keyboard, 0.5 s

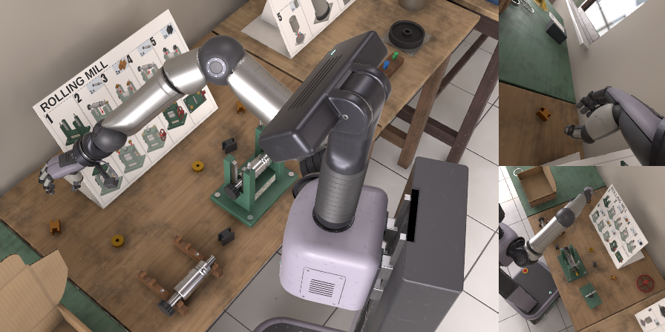R -408 1103 746, -21 98 3, -96 -20 -21, 34, tips 13 16 104, 18 63 105, 3 62 105, -11 64 102. Base. Camera 1241, 0 81 59, 100 0 0

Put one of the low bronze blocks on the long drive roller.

> a34 f51 s13 k1 q1 l10 z2
